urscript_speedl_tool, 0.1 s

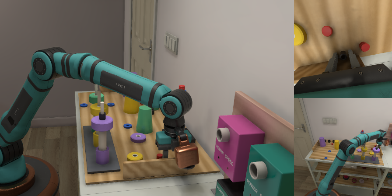R 106 589 988, 0 100 0, 98 0 22, 34. Base. Camera 1436, 1 33 94, 100 -4 0

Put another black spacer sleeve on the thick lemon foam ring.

speedl(in_tool([0.003, -0.001, 0.006, -0.04, -0.01, 0.00]), a=5)
rq_move(218)
set_base([0.000, 0.000, 0.00])
